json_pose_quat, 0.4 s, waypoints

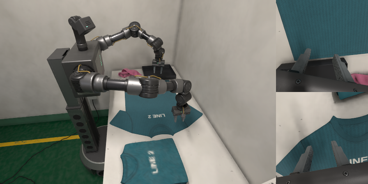R 663 -323 102, 2 0 -100, -100 0 -2, 44. L 622 216 182, 0 0 -100, -94 33 0, 52. Base. Camera 331 -957 875, 6 79 -61, 99 -10 -3
{"right": {"position": [0.663, -0.323, 0.102], "rotation": [0.009, -0.709, 0.705, -0.008], "gripper": 0.044}, "left": {"position": [0.622, 0.216, 0.182], "rotation": [0.001, 0.577, -0.817, -0.001], "gripper": 0.052}, "base": [0.000, 0.000, 0.000]}

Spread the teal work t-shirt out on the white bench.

{"right": {"position": [0.673, -0.323, 0.080], "rotation": [0.000, -0.709, 0.706, -0.003]}, "left": {"position": [0.655, 0.268, 0.136], "rotation": [0.002, 0.676, -0.737, 0.000], "gripper": 0.045}}
